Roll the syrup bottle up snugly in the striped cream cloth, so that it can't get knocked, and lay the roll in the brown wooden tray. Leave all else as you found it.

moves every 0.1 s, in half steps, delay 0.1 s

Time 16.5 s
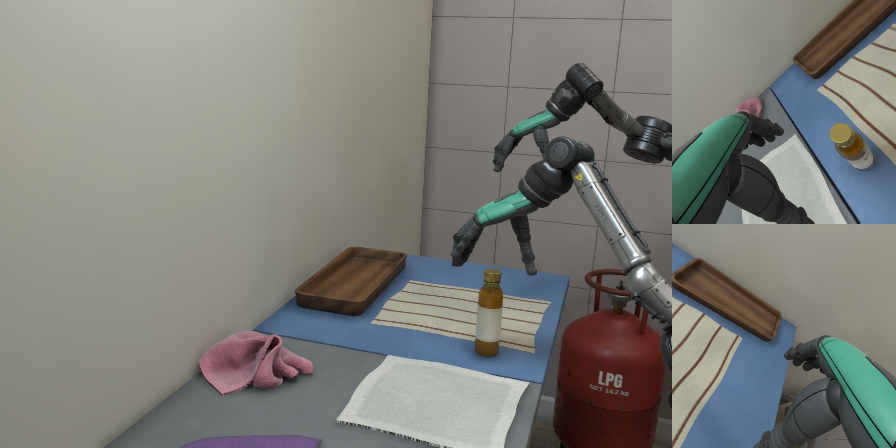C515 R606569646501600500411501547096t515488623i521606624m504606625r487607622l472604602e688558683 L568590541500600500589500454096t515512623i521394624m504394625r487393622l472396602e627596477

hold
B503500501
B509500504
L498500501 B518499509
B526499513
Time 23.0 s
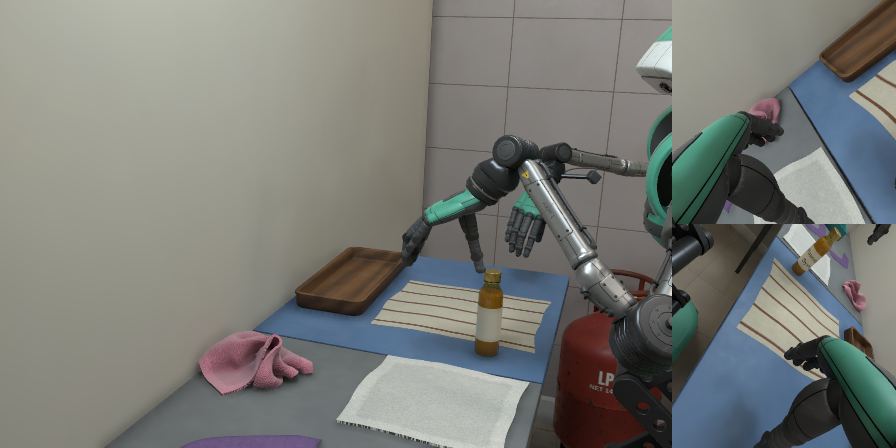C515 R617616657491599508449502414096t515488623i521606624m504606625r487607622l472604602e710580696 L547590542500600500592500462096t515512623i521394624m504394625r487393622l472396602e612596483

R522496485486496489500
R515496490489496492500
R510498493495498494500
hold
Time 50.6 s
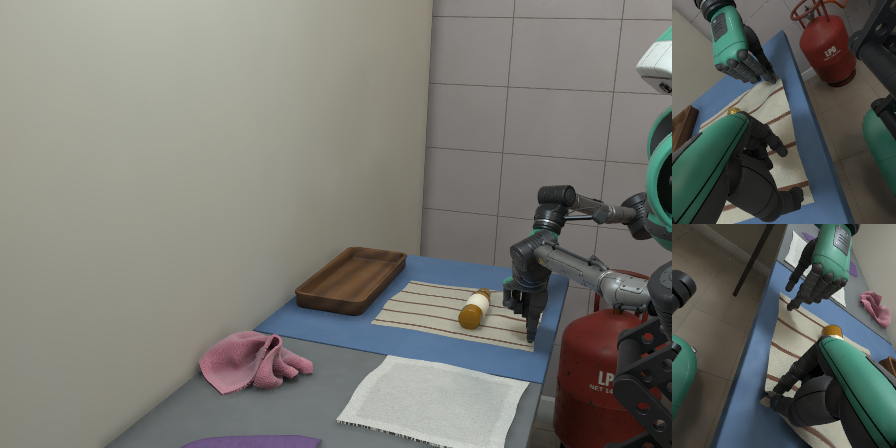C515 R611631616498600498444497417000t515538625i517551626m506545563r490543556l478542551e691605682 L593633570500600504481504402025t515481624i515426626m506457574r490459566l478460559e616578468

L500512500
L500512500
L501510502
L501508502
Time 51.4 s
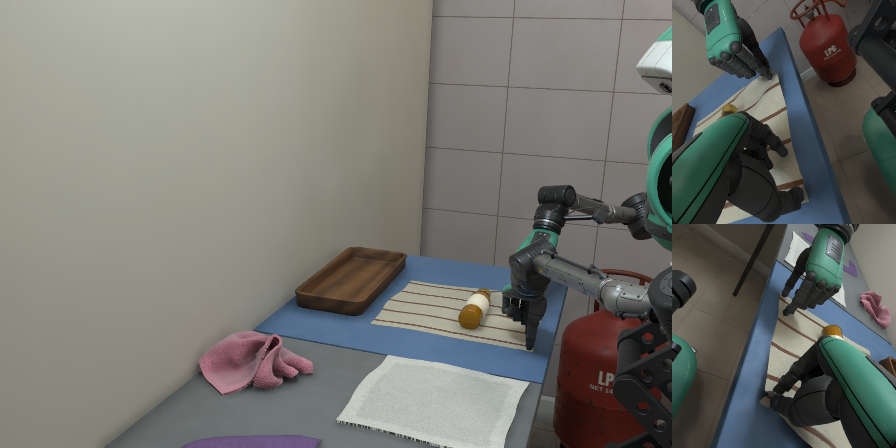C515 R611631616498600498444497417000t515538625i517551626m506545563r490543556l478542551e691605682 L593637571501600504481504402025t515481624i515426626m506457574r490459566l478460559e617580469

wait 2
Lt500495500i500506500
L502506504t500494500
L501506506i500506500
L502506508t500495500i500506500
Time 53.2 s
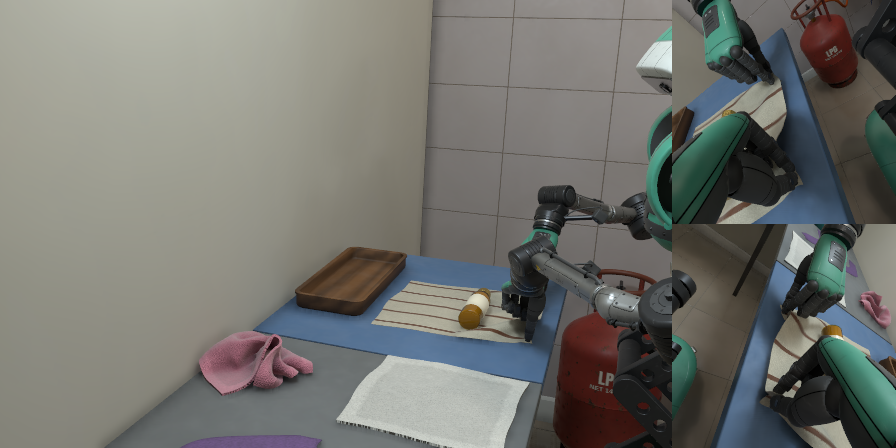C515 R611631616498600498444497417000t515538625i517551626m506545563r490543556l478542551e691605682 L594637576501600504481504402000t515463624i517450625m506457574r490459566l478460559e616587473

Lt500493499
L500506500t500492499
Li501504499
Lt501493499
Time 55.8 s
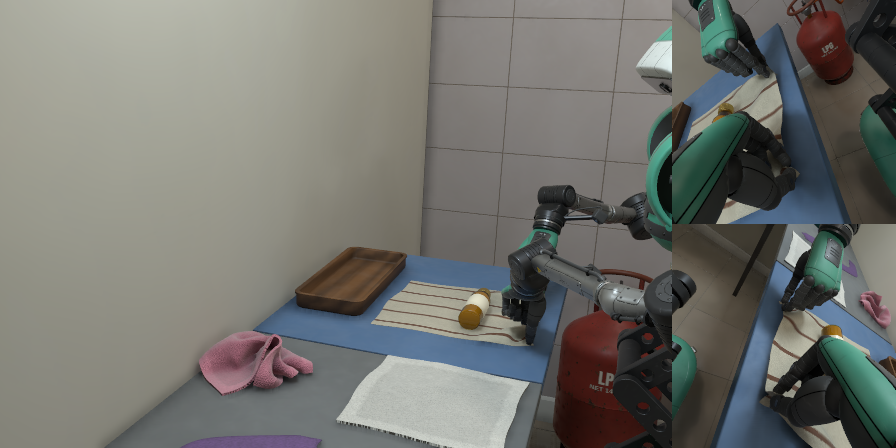C515 R611631616498600498444497417000t515538625i517551626m506545563r490543556l478542551e691605682 L593638571501600502481502402000t516460621i516441623m506457568r490460561l479459555e616583470

Lt499505502m500499500r500499500l500501500
Lt499506502i499495501m500500502r500499502l500500502
Lm500500503r500500503
Lt499506502i499495501m500500503l500500502
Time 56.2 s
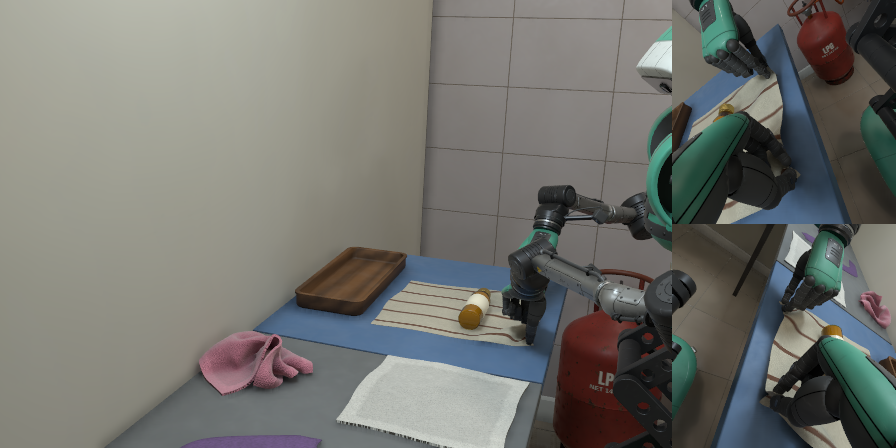C515 R611631616498600498444497417000t515538625i517551626m506545563r490543556l478542551e691605682 L593638571501600502481502402000t516460622i516440623m507456567r490459560l478460554e616583470

Li499496502m500500503r500500502l501501502
L500498500t499507503r500500502
L499496498m500500502l501501502
L499492498498500501500t500504501
L499486498t500501501i500501500r500500501l500500501
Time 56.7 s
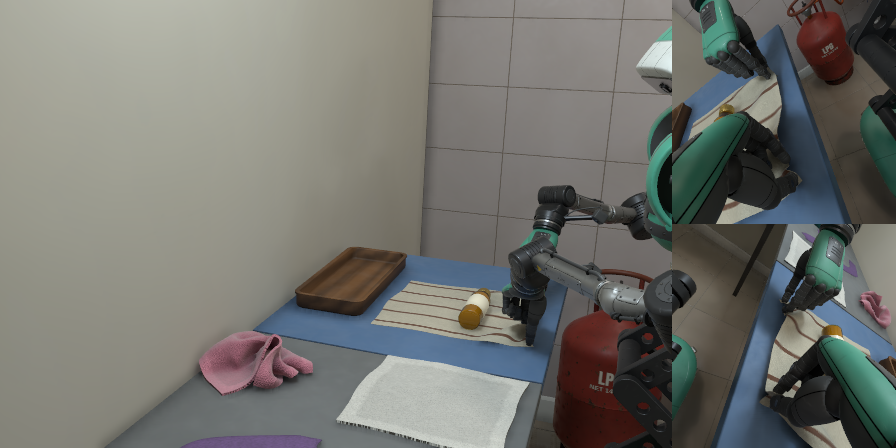C515 R611631616498600498444497417000t515538625i517551626m506545563r490543556l478542551e691605682 L593637571501600502481502402004t515465624i515436625m507456571r490459563l479461557e616583470

L500482500t500504500i500501500m500500502r500500502l500500502
L500482500t500510500i500495500
L500486500t500512500i500492500m500500502
Lr500501501
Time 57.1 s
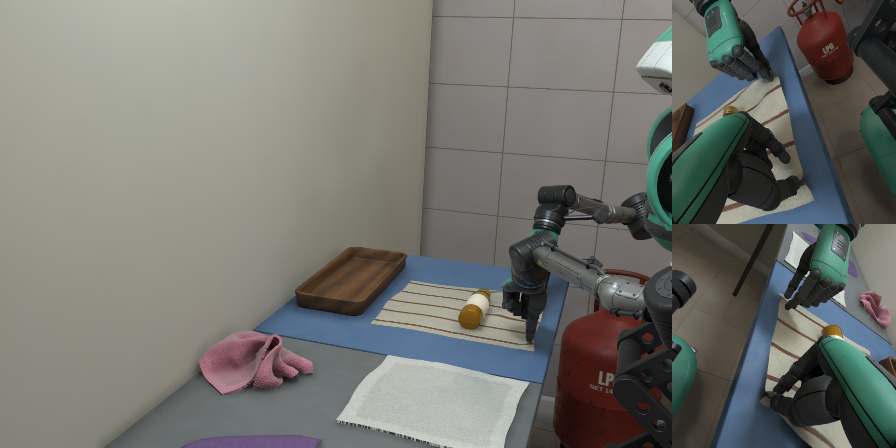C515 R611631616498600498444497417000t515538625i517551626m506545563r490543556l478542551e691605682 L593634571500600501481501402009t515470624i515435625m507456573r490459565l479461559e616581470

L500498500498500501500
hold
hold
L502502499
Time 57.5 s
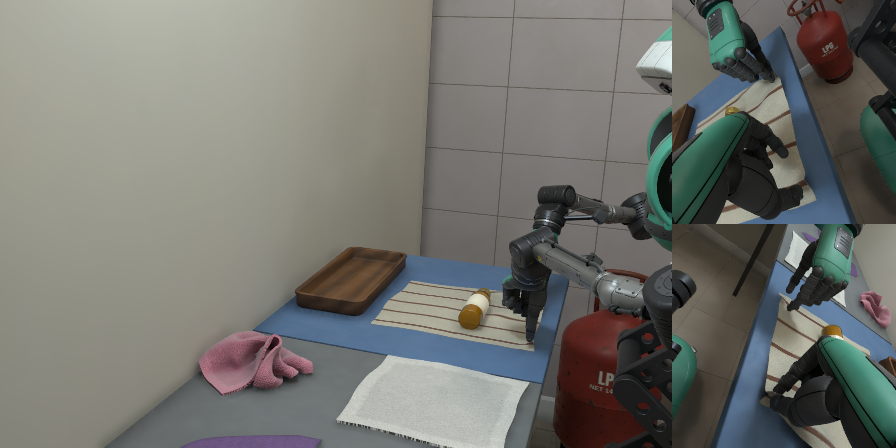C515 R611631616498600498444497417000t515538625i517551626m506545563r490543556l478542551e691605682 L593633571500600501481501402021t515478624i515428625m507456574r490460566l479461560e615581470

L502506499
L502510499502498499500
L502514499
L502512499
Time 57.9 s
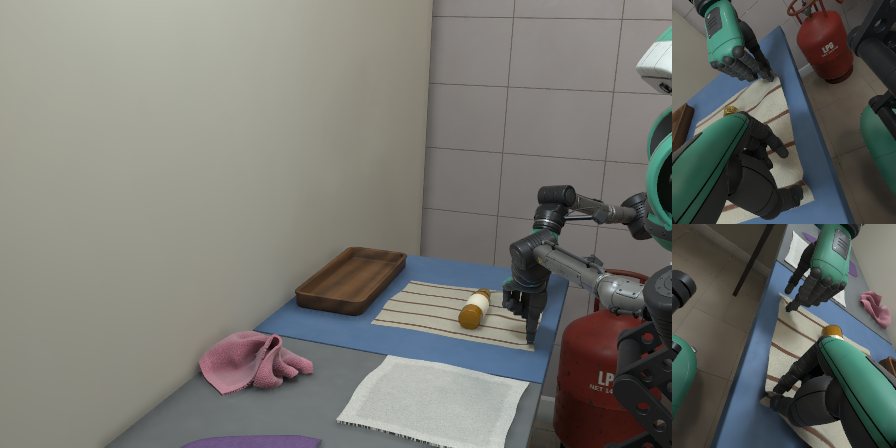C515 R611631616498600498444497417000t515538625i517551626m506545563r490543556l478542551e691605682 L593634571500600501481501402021t515479624i515428625m507456574r490460566l479461560e616581470

L503508501
L500506500
L500506500
L500506500
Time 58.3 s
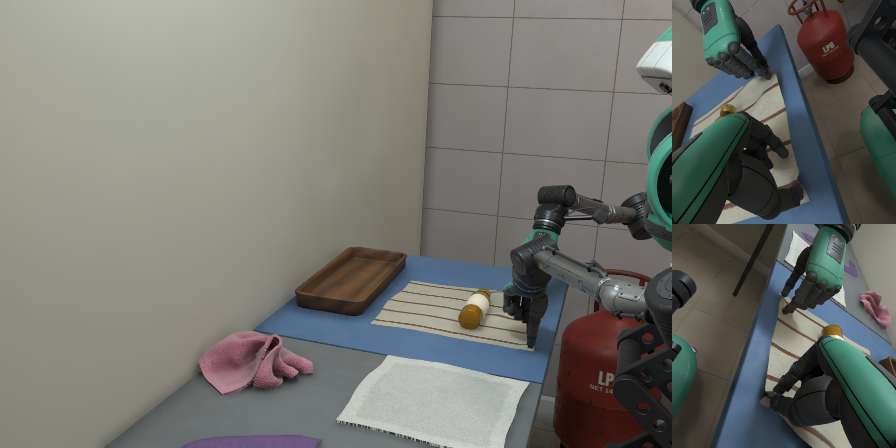C515 R611631616498600498444497417000t515538625i517551626m506545563r490543556l478542551e691605682 L594637571500600501482501402021t515479624i515428625m507456574r490460566l479461560e616581470

hold
hold
hold
L500504500
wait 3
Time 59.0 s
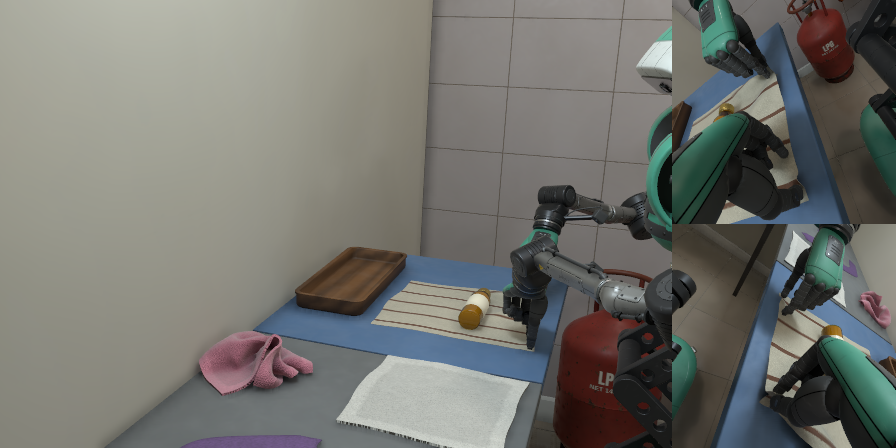C515 R611631616498600498444497417000t515538625i517551626m506545563r490543556l478542551e691605682 L594637571500600501482501402022t515479624i515428625m507456574r490460566l479461560e616582470

L500506500497500499500
L500506500496500500500
hold
Li499499500
hold
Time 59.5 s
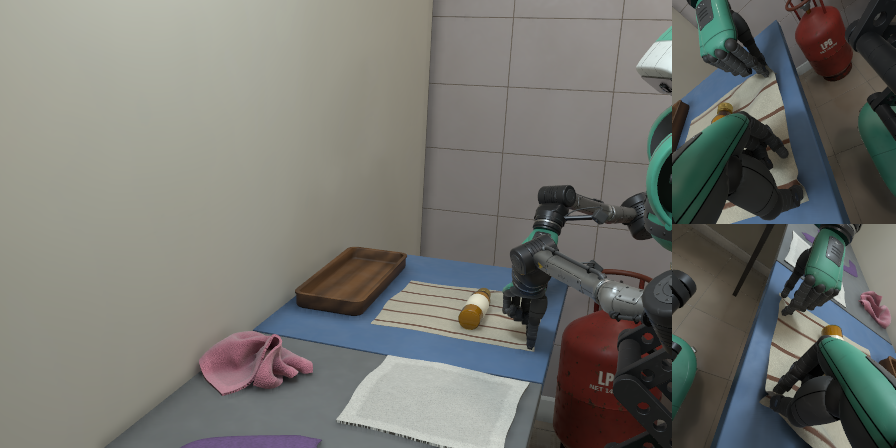C515 R611631616498600498444497417000t515538625i517551626m506545563r490543556l478542551e691605682 L594637571500600499482499402022t515479624i515428625m507456574r490460566l479461560e616583471

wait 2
L500506500t500495500i500504500
L500506504
L501506506i500505500
L501506506t500495500i500505500
L501506506i500504500
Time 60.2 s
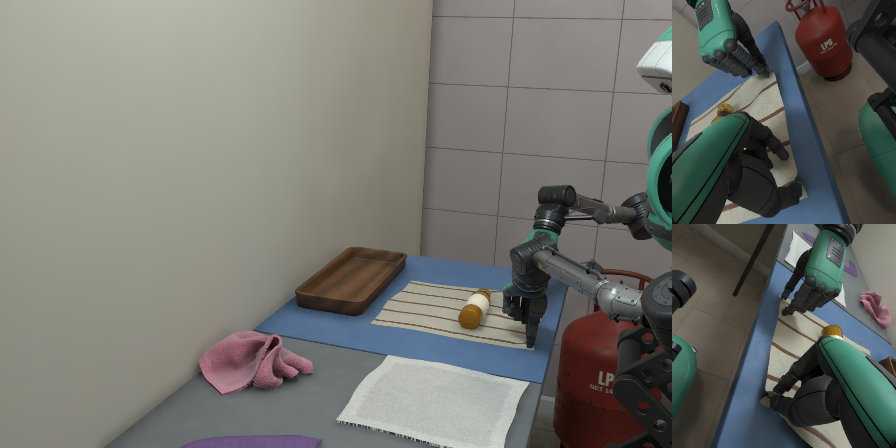C515 R611631616498600498444497417000t515538625i517551626m506545563r490543556l478542551e691605682 L594637572500600499482499402017t515476624i515432625m507456574r490460566l479461560e616584471

L501506506t500496500i500504500
L501506506t500495500i500504500
L501504506i500504500
L501506506t501495500i501504500
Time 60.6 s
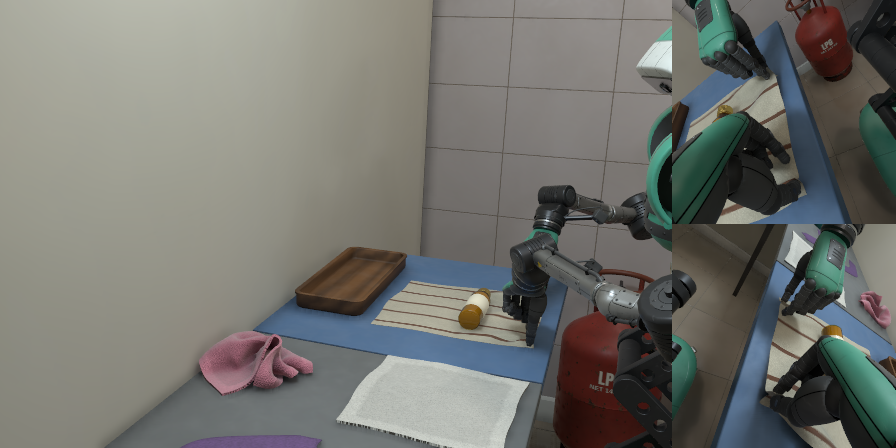C515 R611631616498600498444497417000t515538625i517551626m506545563r490543556l478542551e691605682 L594637573500600499481499402011t514472624i515437625m507456574r490460566l479461560e615586472

L501506506t501495500i501504500
L502506508t500495500i500504501
L502506508t500494500
L501506506t500494499i500504500
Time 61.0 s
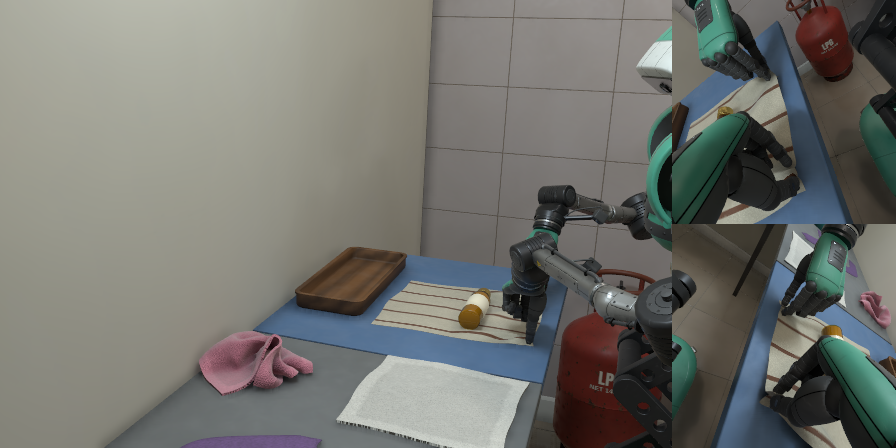C515 R611631616498600498444497417000t515538625i517551626m506545563r490543556l478542551e691605682 L594637575500600499482499402004t515468625i516443625m507456574r490460566l479461560e615588474

Lt501494500i501505500
Lt501494500
Li501504499
Lt500493500i500505499
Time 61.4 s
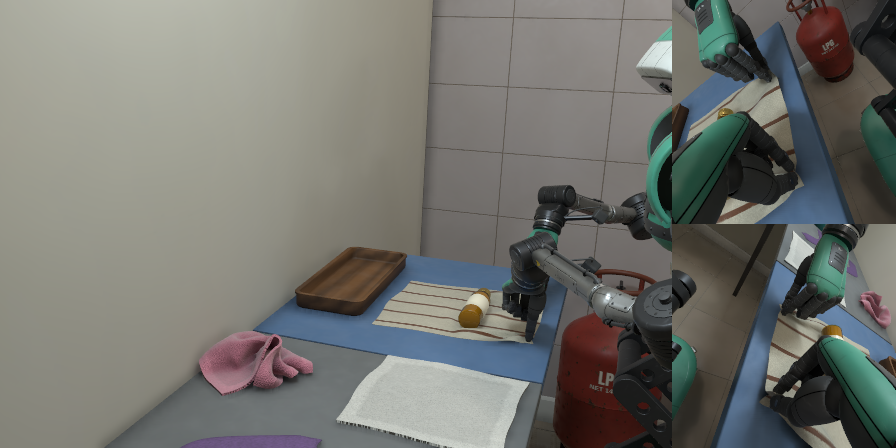C515 R611631616498600498444497417000t515538625i517551626m506545563r490543556l478542551e691605682 L595637576500600499482499402000t515463625i517448626m507456574r490460566l479461560e615589474

Lt501494498
L500506500t502487495i502512496m500500498r500499498l500500498
L500506500t503480492i504519492m500500497r500500497
Lt503478491i504521491m500500497l501500497
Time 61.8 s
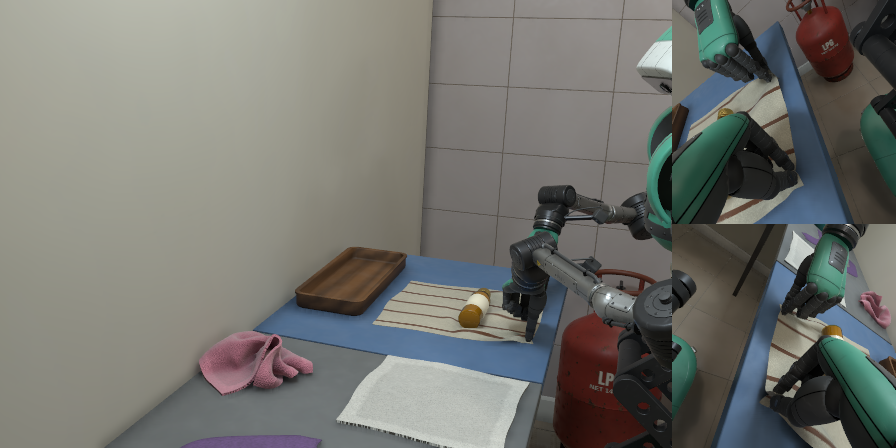C515 R611631616498600498444497417000t515538625i517551626m506545563r490543556l478542551e691605682 L595637576500600499482499402000t514462625i517448626m507456573r490460566l479461559e615589474

Lm500500497r500500497
Lm500500497r500500497l501499497
L500500500m500500497
Lm500500497r500500497l500500498
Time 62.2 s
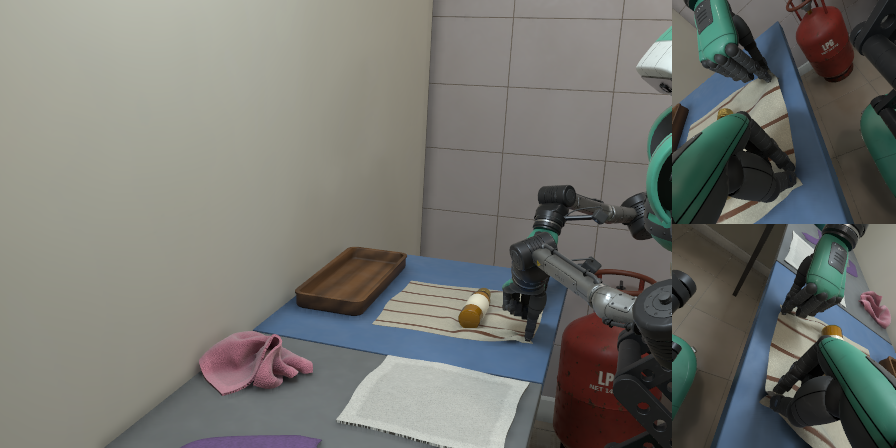C515 R611631616498600498444497417000t515538625i517551626m506545563r490543556l478542551e691605682 L595637576500600499482499402000t513461625i517449625m507456569r491460561l479460555e615589474

Lm500500497l500500498
Lm500500497r499500497l500500498
L500498500m500500497l500499498
L500496500r500499498
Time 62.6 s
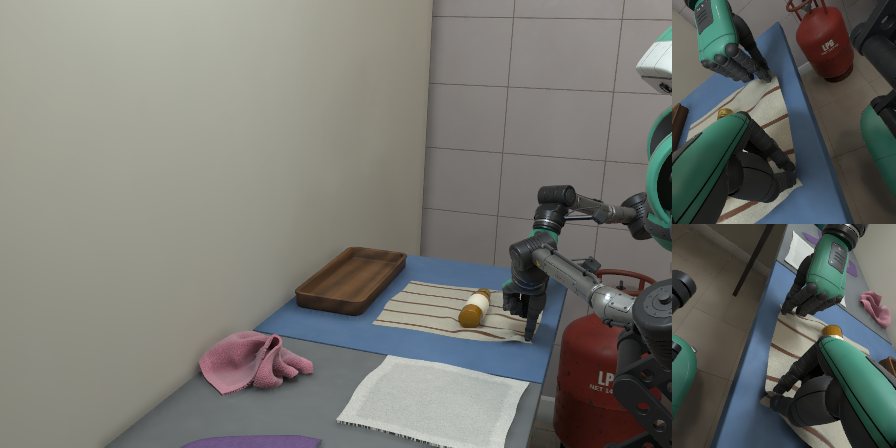C515 R611631616498600498444497417000t515538625i517551626m506545563r490543556l478542551e691605682 L595637576500600499482499402000t513461625i517449625m507456565r490460558l479460553e615589474

L500492500m500499498l500499499
L499488498l500499499
L499484498r499499499
L500484500l500499499
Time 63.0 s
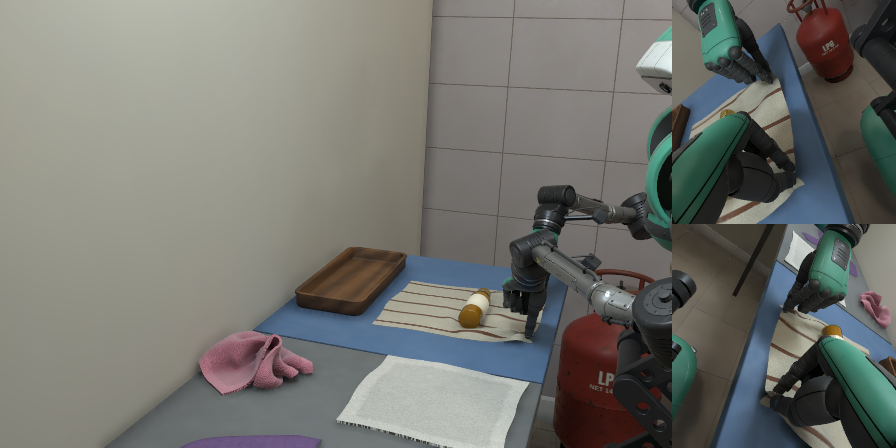C515 R611631616498600498444497417000t515538625i517551626m506545563r490543556l478542551e691605682 L595635575500600499482499402000t513461625i517449625m507455563r491459557l478459551e615588474

L501486502r499499499
Lr500498499
L502496499
hold
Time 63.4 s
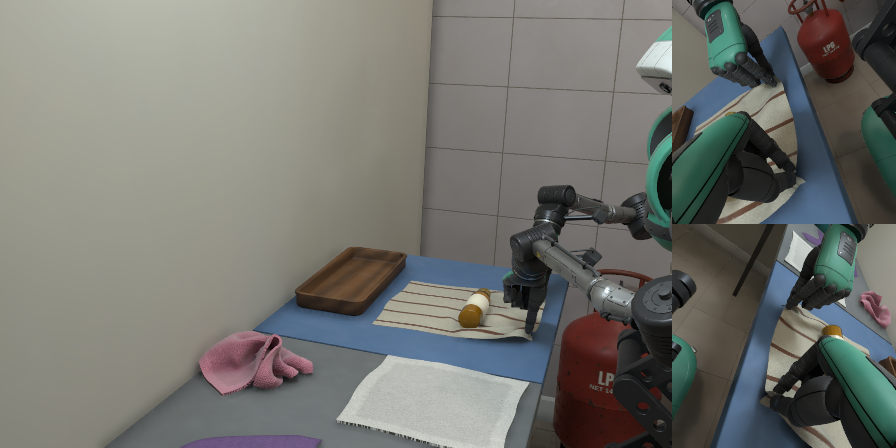C515 R611631616498600498444497417000t515538625i517551626m506545563r490543556l478542551e691605682 L595633576500600499482499402000t513461625i517449625m507455563r490458556l478458551e614587474

hold
R510500497499500498500 L506500495498500496500
R522500496497500495500 L513500491497500495500
R529500495496500493500 L516500488497500495500
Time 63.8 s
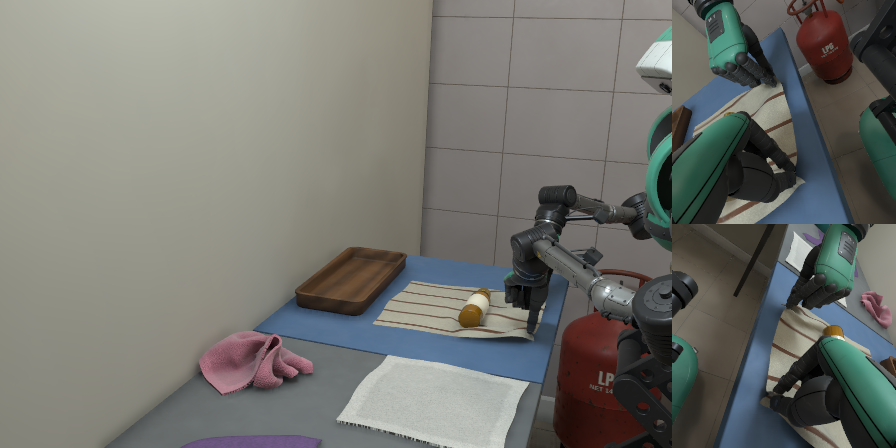C515 R612631616499600497444497417000t515538625i517551626m506545563r490543556l478542551e692604682 L596633575502600498482499402000t513461625i517449625m507455563r490457556l478458551e614587474

R528498493496502493500 L518500487496500493500
R528498493498500492500 L520500486496500493500
R529500495498500492500 L520500486496500493500
R527500496497500495500 L519500488496500493500
